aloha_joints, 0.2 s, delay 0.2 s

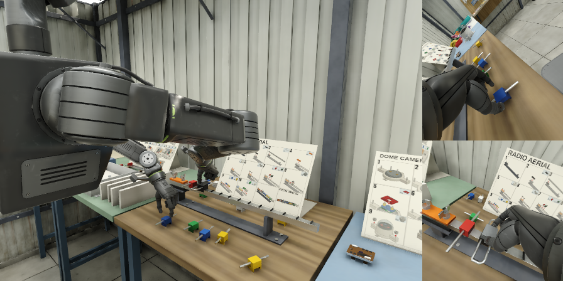R joints 79 11 -104 75 43 -42 98, 604 90 126, 0 41 -91, 100 0 1, 10, tips 13 27 103, 12 61 105, 5 38 53, -9 36 47, -18 35 43. L joints 75 47 -111 100 105 -31 -51, 434 115 46, 0 0 -100, -5 100 0, 27, tips 12 -12 104, 12 -67 106, 5 -37 62, -8 -34 55, -18 -32 50. Torso joints 833. Base. Camera -89 -552 454, 75 64 -17, 65 -76 -1
[1.304, 0.816, -1.935, 1.745, 1.825, -0.545, -0.893, 0.33, 0.012, -0.012, 0.104, 0.012, -0.067, 0.106, 0.005, -0.037, 0.062, -0.008, -0.034, 0.055, -0.018, -0.032, 0.050, 1.374, 0.185, -1.810, 1.314, 0.755, -0.740, 1.711, 0.13, 0.013, 0.027, 0.103, 0.012, 0.061, 0.105, 0.005, 0.038, 0.053, -0.009, 0.036, 0.047, -0.018, 0.035, 0.043, 0.833, 0.000, 0.000, 0.000]

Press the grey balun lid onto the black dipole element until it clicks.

[1.271, 0.797, -1.930, 1.711, 1.827, -0.531, -0.916, 0.24, 0.012, -0.017, 0.104, 0.012, -0.062, 0.106, 0.006, -0.037, 0.062, -0.009, -0.034, 0.055, -0.018, -0.032, 0.050, 1.375, 0.183, -1.809, 1.302, 0.766, -0.734, 1.699, 0.07, 0.013, 0.026, 0.103, 0.012, 0.061, 0.105, 0.005, 0.038, 0.052, -0.009, 0.036, 0.047, -0.018, 0.034, 0.044, 0.833, 0.000, 0.000, -0.001]
